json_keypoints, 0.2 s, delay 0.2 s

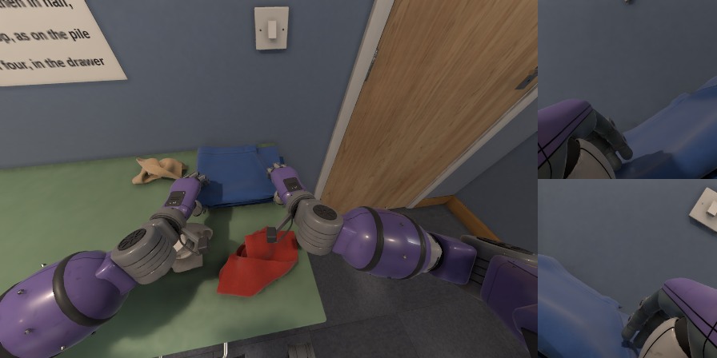R 501 -75 839, 53 12 -84, 84 9 54, 52, tips 15 12 124, 21 80 125, 4 80 125, -12 76 122. L 501 121 839, 53 -13 -84, -83 9 -54, 54, tips 15 -11 124, 20 -82 125, 4 -79 125, -12 -76 122. Base. Head -9 49. Camera 182 -12 1245, 65 -10 -75, -15 -99 0
{"right": {"points": [437.4, -89.3, 939.9, 471.1, -77.7, 819.8, 531.4, -71.6, 858.9], "thumb": [14.8, 12.5, 124.2], "index": [20.6, 79.6, 125.0], "middle": [3.9, 79.6, 124.8], "ring": [-12.5, 75.7, 122.0]}, "left": {"points": [436.9, 136.2, 939.7, 469.9, 124.0, 819.2, 531.5, 117.4, 859.3], "thumb": [14.6, -11.4, 124.3], "index": [20.4, -81.6, 125.2], "middle": [3.8, -78.9, 125.4], "ring": [-12.4, -75.6, 121.7]}, "base": [0.0, 0.0, 0.000], "head": [-0.152, 0.851]}

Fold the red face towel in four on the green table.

{"right": {"points": [436.6, -89.2, 942.4, 471.0, -77.6, 822.7, 530.0, -71.5, 861.0], "thumb": [14.9, 14.1, 124.5], "index": [20.6, 79.8, 125.6], "middle": [3.8, 79.6, 125.7], "ring": [-12.9, 79.6, 121.1]}, "left": {"points": [436.6, 136.3, 942.9, 471.1, 123.9, 823.2, 530.1, 117.5, 861.8], "thumb": [14.6, -13.4, 124.3], "index": [21.4, -79.7, 125.7], "middle": [3.9, -79.6, 125.4], "ring": [-12.7, -79.7, 121.6]}}
